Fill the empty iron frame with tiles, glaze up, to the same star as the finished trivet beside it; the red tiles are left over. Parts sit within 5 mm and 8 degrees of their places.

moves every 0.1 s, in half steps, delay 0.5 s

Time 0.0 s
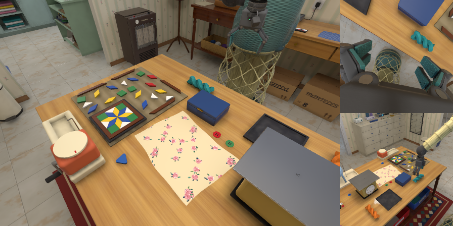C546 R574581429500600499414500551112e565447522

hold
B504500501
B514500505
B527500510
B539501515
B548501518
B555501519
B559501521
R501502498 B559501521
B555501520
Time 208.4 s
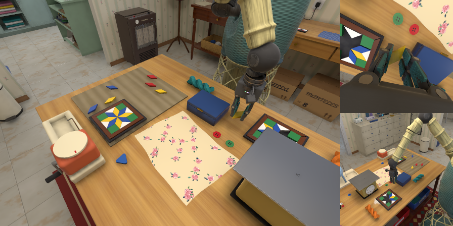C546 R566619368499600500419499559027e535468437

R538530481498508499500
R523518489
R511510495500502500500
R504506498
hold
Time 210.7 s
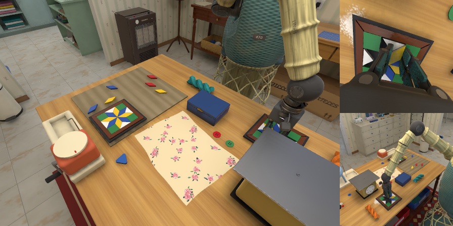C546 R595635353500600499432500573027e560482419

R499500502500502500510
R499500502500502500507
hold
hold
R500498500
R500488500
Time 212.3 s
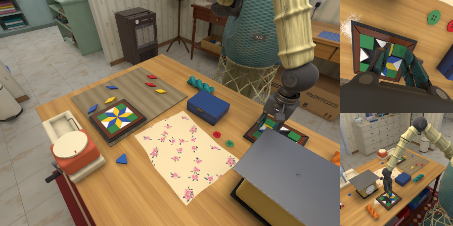C546 R585626356500600499432501573037e554476424

R399494523e434494534
R398498525e435498535
R399498523e435500535
R399500523500498500500e437502536
R399500523e439506537
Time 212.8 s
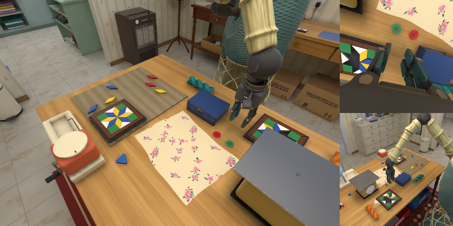C546 R559619362500600499431500573037e535470435

R401500525e440508538
R401500525500500503500e440508538
R399500523e442510539
R398500522e444512541
R400500522502498501500e445514542
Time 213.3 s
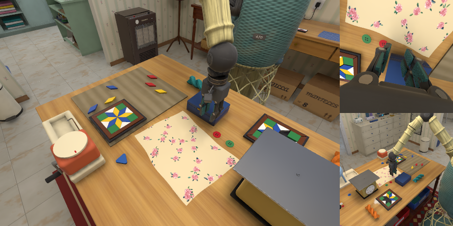C546 R531619369500600499431501572037e516470445

R400498522e446516540
R400498522e448518541
R400500522e451518541
R400500519e452522539
R399500521499498502500
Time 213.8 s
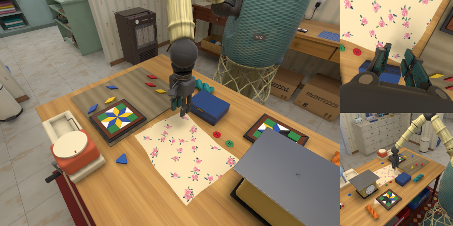C546 R502619376500600500431500572037e498473457

R399500521
R399500521
R402500520e458530534
R402500520e458532534
R399502521e462534529
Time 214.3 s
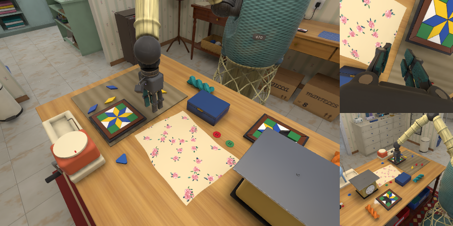C546 R474619382499600500430500572037e483478469

R398502522e466534527
R400506522502498501500e466538523
R402510520
R403520521
R406528521499500502500
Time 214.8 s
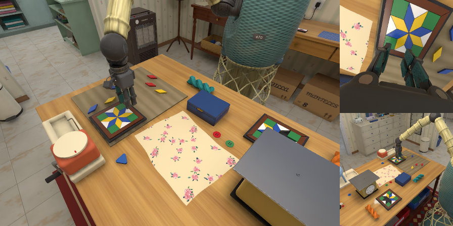C546 R446619388499600500430500571037e471486479

R416536518e471552506
R425538515e474552501
R445534512e482542497
R461528509
R476518505
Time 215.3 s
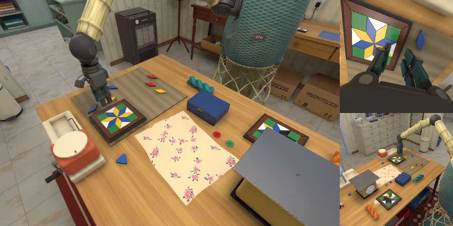C546 R417622394500600501429499570037e461498485

R489510502
R496504499
hold
hold
hold
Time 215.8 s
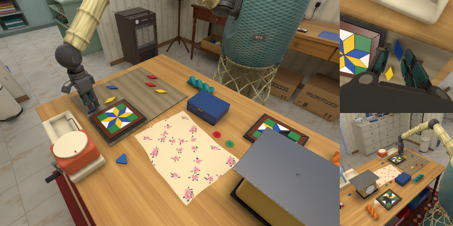C546 R400632398500600500429499571037e455510485

hold
R503498500
hold
R503496500
hold
R503498500
hold
R500500500
R500508500500498500500
